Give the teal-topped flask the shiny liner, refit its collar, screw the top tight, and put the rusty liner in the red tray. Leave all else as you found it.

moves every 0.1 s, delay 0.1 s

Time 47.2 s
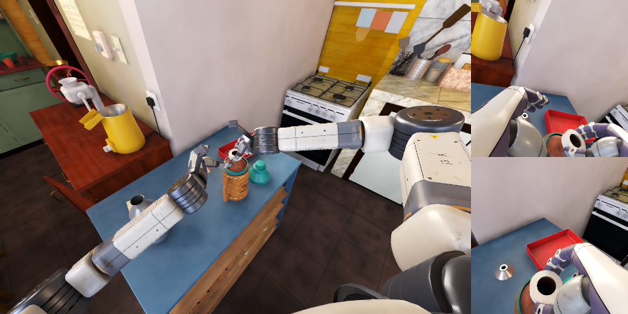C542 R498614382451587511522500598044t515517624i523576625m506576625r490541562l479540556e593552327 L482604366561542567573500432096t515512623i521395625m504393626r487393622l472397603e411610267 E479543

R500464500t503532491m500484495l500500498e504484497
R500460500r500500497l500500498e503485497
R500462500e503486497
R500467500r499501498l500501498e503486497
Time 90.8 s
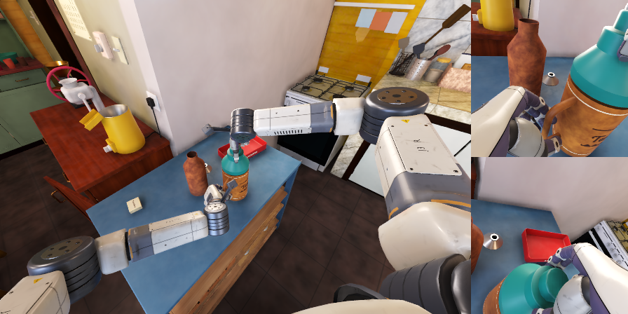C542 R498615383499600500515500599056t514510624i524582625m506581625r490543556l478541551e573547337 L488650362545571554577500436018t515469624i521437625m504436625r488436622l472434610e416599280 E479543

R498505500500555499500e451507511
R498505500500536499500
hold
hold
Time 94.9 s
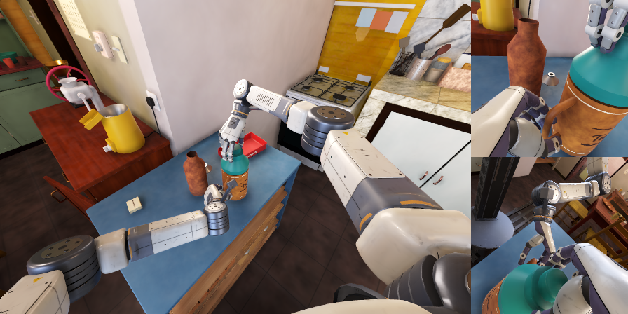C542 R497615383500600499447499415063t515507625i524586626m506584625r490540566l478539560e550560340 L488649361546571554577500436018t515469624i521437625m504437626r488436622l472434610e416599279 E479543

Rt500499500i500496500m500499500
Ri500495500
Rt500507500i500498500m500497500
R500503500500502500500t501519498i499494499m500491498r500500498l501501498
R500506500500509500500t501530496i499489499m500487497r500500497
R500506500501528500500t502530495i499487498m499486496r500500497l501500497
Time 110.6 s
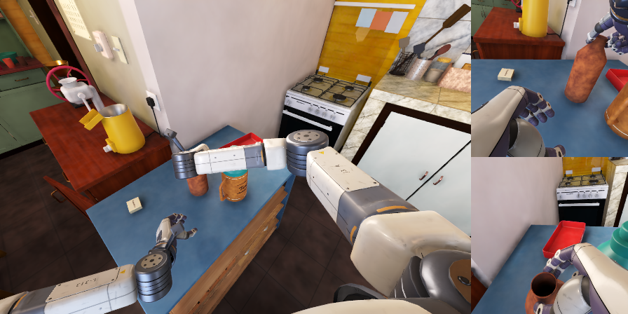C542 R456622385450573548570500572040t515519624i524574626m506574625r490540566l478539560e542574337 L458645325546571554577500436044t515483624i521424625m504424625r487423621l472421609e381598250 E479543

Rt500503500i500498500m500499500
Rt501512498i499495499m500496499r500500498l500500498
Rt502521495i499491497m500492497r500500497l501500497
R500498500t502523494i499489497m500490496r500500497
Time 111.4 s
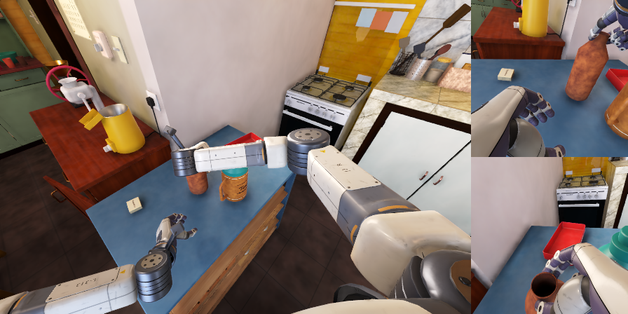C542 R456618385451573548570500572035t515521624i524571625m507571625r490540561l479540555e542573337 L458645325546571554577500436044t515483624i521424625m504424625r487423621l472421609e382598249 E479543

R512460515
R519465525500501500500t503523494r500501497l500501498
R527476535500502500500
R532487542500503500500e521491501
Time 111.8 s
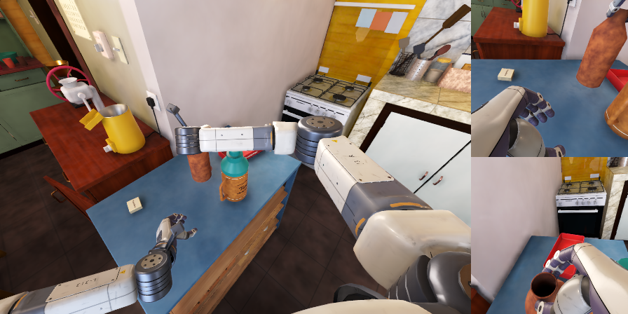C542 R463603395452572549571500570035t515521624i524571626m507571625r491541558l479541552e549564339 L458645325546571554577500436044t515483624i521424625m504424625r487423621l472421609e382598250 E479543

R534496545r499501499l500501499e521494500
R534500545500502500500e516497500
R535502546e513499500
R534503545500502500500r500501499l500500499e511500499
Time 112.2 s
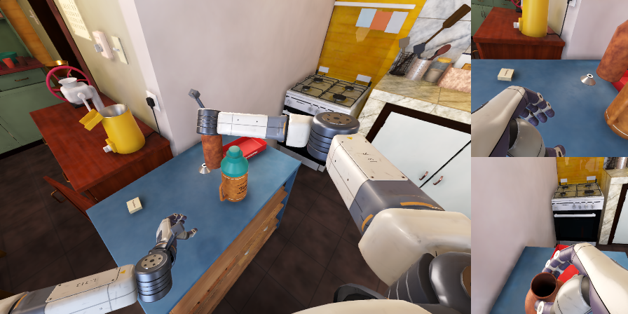C542 R476603413453573550573500568035t515521624i524571626m507571625r490541557l478542552e556563339 L458645325546571554577500436044t515483624i521424625m504424625r487423621l472421609e382598249 E479543

R535502545501503500500e508499499
R534503545501503500500e502500500
R534502545e500501500
R531502541500502500500e496500500
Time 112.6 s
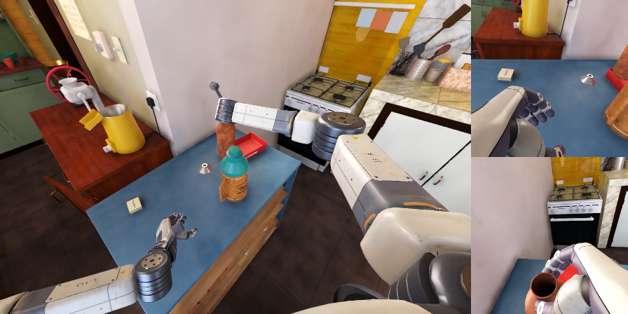C542 R490604432455573552575500566035t515521624i524571626m507571625r490542556l478542551e557563339 L458645325546571554577500436044t515483624i521424625m504424625r487423621l472421609e381598249 E479543

R527502535e491500502
R519501526500502500500
R512500516
R506500507
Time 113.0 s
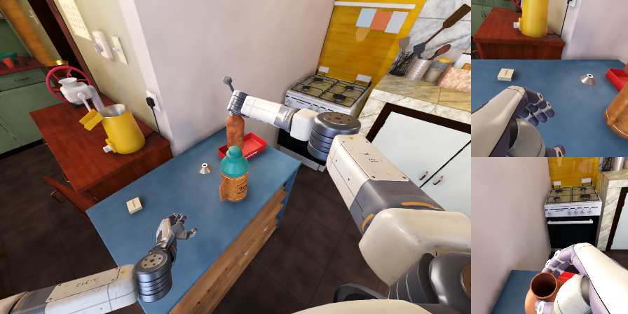C542 R499605444456573552577500564035t515521624i524571626m507571625r490542556l478542551e554563339 L458645325546571554577500436044t515483624i521424625m504424625r487423621l472421609e382598249 E479543

hold
R501499500
Rt504523494r500501500
R500499500
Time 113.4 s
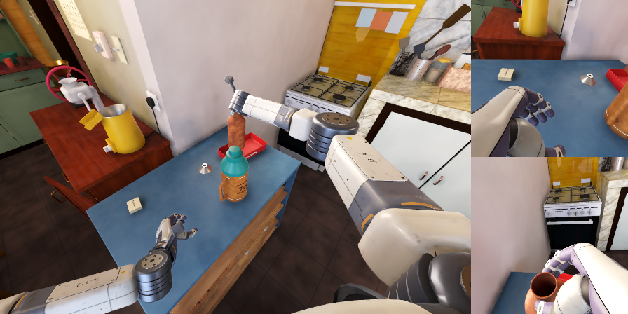C542 R500605444456573553577500564035t515521624i524571626m507571625r490542556l478542551e554563339 L458645325546571554577500436044t515483624i521424625m504424625r487423621l472421609e382598249 E479543

R500500500
R501505501
R503512502
R504520502
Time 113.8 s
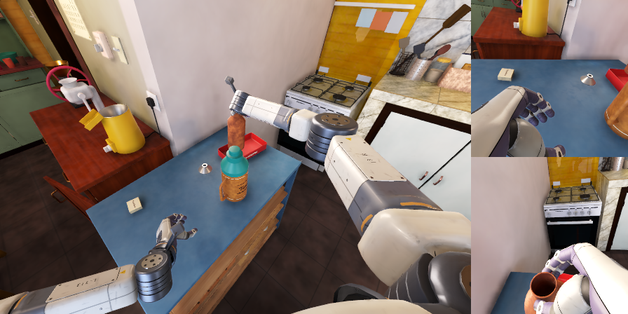C542 R500608445456573553577500564035t516521624i524571626m507571625r490543556l478542551e553565339 L458645325546571554577500436044t515483624i521424625m504424625r487423621l472421609e382598250 E479543

R502525501
R501526500
R499523499
R500516499
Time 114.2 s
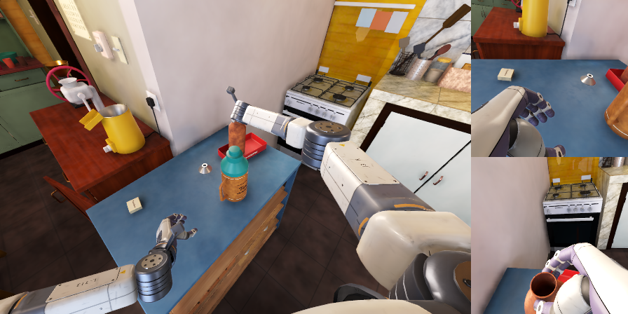C542 R501616445456573553577500564035t516521624i524571626m507571625r490543556l478542551e552568338 L458645325546571554577500436044t515483624i521424625m504424625r487423621l472421609e381598249 E479543

R500511499
R501505500
hold
hold
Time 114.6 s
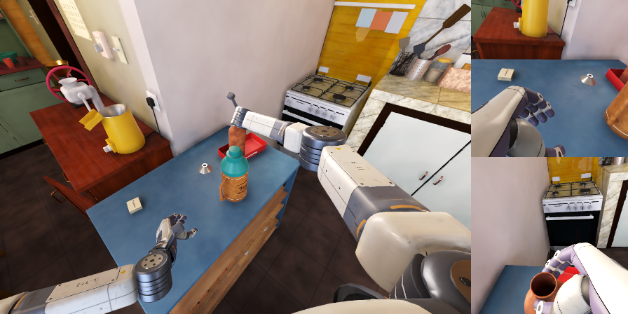C542 R501621445456573553577500564035t516521624i524571626m507571625r490543556l478542551e550571338 L458645325546571554577500436044t515483624i521424625m504424625r487423621l472421609e381598249 E479543

hold
hold
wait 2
R499498499
hold
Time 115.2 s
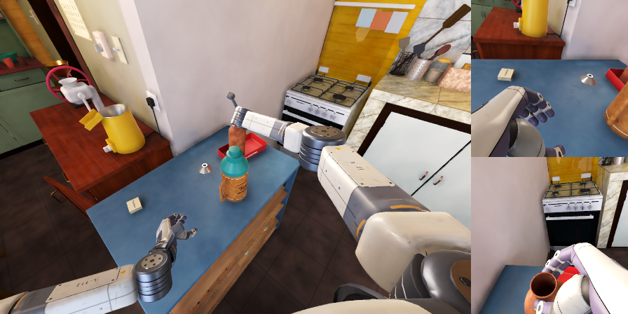C542 R501621445456573553577500564035t516521624i524571626m507571625r490543556l478542551e550571338 L458645325546571554577500436044t515483624i521424625m504424625r487423621l472421609e382598249 E479543

hold
hold
R501500500t501518496i499491498m499492498
Rt500506499i500497499m500497499
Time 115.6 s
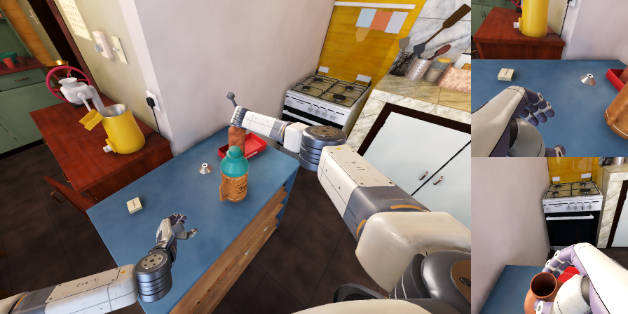C542 R501621445456573553577500564035t516521624i524571626m507571625r490543556l478542551e550571338 L458645325546571554577500436044t515483624i521424625m504424625r487423621l472421609e382598249 E479543

Rt500499500i500501500m500501500
R500498499t501497500i500503500m500503500
R502495496t501495500i500505500m500505500e508495501
R506490493t500484500i500518500m500517500r500498503l500499504e517490501
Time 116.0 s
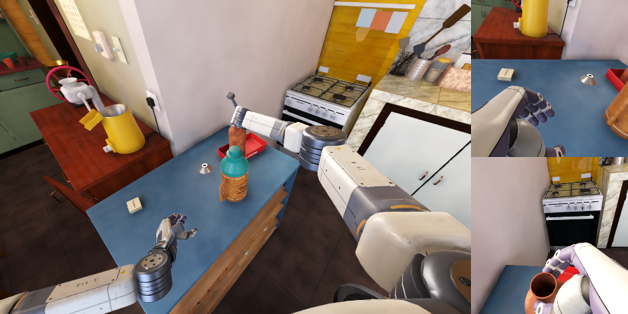C542 R501620445456573553577500564040t516518624i524574626m506574625r490543556l478542551e551571338 L458645325546571554577500436044t515483624i521424625m504424625r487423621l472421609e382598249 E479543

R510485489i500518500m500516500r500498506l500499503e525490500
R513479485r500500505l501498506e531490499
R516475481i500503500r500500503l501499503e536489497
R518471479t500499500i500499500r500500502l500500503e537486496
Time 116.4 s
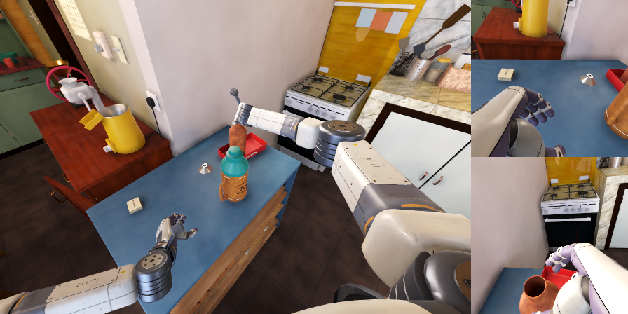C542 R505614440456573553577500564073t515503624i524592626m506590625r490542561l478540556e559568338 L458645325546571554577500436044t515483624i521424625m504424625r487423621l472421609e382598249 E479543

R519469478r500500502l500500502e537484494
R518469478r500500502l501499502
R514477483r500500502l500500501
R509485489l500500501
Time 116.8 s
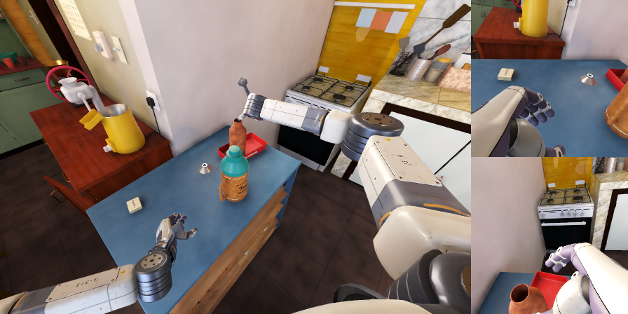C542 R512601432456573553577500564073t515503624i524591626m506590625r490541564l479539559e574561336 L458645325546571554577500436044t515483624i521424625m504424625r487423621l472421609e381598250 E479543

R504493495r500499501l500500501
Rr500499501
hold
hold
hold
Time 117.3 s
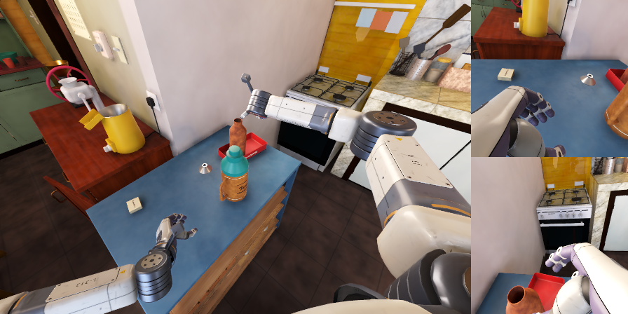C542 R514598430456573553577500564073t515503624i524591626m506590625r490540566l478539559e579560334 L458645325546571554577500436044t515483624i521424625m504424625r487423621l472421609e381598250 E479543

hold
R500501500
hold
hold
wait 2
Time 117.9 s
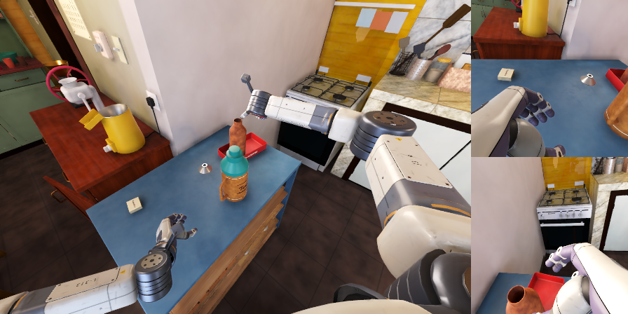C542 R514599430456573553577500564073t515503624i524591626m506590625r490540566l478539559e579560334 L458645325546571554577500436044t515483624i521424625m504424625r487423621l472421609e381598250 E479543

hold
hold
hold
hold
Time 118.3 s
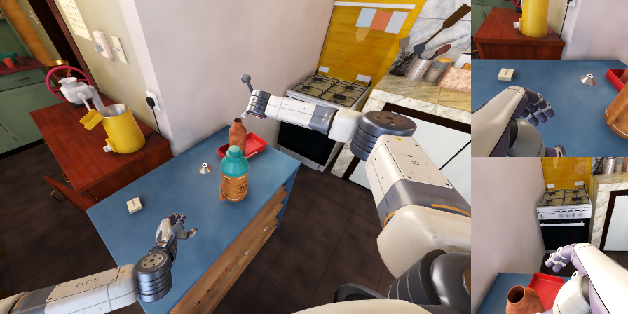C542 R514599430456573553577500564073t515503624i524591626m506590625r490540566l478539559e579560334 L458645325546571554577500436044t515483624i521424625m504424625r487423621l472421609e381598250 E479543

hold
hold
hold
hold
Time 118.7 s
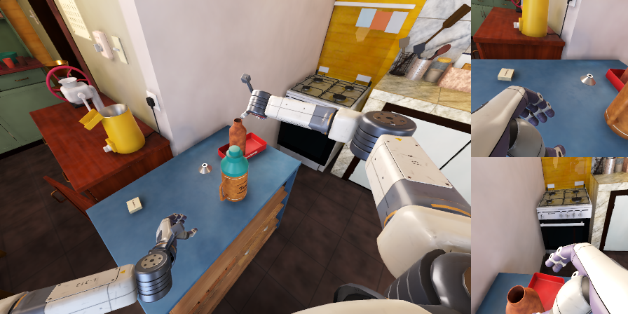C542 R514599430456573553577500564073t515503624i524591626m506590625r490540566l478539559e579560334 L458645325546571554577500436044t515483624i521424625m504424625r487423621l472421609e381598250 E479543

done
